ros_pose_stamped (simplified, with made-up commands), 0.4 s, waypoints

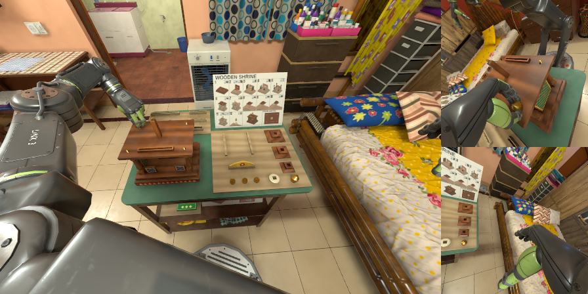R 411 -320 1182, -1 0 -100, 96 -26 -1, 96, tips 15 -12 123, 21 106 124, 4 106 125, -13 107 122, -28 104 102. L 457 515 980, 0 -1 -100, 21 98 -1, 16, tips 16 -31 124, 24 -63 125, 6 -62 125, -10 -43 56, -22 -42 51. Base. Head 18 50. Camera 98 24 1418, 61 20 -77, 31 -95 0
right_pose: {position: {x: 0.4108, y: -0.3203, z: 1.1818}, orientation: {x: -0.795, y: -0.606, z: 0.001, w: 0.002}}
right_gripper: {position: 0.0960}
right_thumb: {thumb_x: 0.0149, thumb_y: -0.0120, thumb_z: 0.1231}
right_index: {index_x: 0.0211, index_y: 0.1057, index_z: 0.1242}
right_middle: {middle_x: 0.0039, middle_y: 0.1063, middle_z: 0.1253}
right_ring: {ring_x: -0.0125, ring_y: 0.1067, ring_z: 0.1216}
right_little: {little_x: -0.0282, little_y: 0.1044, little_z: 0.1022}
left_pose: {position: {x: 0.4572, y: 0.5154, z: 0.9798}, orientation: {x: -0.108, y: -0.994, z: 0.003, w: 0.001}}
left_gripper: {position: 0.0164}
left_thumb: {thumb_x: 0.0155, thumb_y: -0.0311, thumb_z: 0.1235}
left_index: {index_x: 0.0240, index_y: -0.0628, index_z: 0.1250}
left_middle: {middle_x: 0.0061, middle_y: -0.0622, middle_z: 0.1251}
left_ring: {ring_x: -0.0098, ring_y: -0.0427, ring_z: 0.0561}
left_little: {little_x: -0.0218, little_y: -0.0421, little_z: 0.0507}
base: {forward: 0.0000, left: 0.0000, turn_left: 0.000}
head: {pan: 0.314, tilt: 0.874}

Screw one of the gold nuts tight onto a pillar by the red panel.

right_pose: {position: {x: 0.4095, y: -0.3195, z: 1.1826}, orientation: {x: -0.795, y: -0.607, z: 0.001, w: 0.002}}
left_pose: {position: {x: 0.4559, y: 0.5158, z: 0.9798}, orientation: {x: -0.111, y: -0.994, z: 0.000, w: 0.003}}
left_gripper: {position: 0.0011}
left_thumb: {thumb_x: 0.0144, thumb_y: -0.0496, thumb_z: 0.1175}
left_index: {index_x: 0.0219, index_y: -0.0530, index_z: 0.1216}
left_middle: {middle_x: 0.0060, middle_y: -0.0533, middle_z: 0.1216}
left_ring: {ring_x: -0.0101, ring_y: -0.0422, ring_z: 0.0560}
left_little: {little_x: -0.0212, little_y: -0.0416, little_z: 0.0510}
base: {forward: 0.0001, left: -0.0002, turn_left: 0.000}
